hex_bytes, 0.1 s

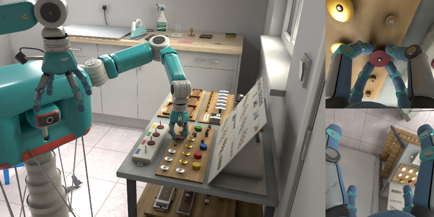R -245 293 679, 0 100 0, 67 0 75, 126, tips 0 -73 123, 72 0 123, 0 72 123, -72 0 123. L 76 625 1071, -1 100 0, -72 0 -69, 29, tips 0 21 124, 23 0 123, 0 -22 124, -21 0 124. Base. Camera 1450, 1 42 91, 100 -2 0

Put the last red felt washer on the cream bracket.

8008008008008008000008008008008008008008008008008008008007FC7FF7DF800800800E718007E77F47E18007ED8008207EE8298007EE800800800
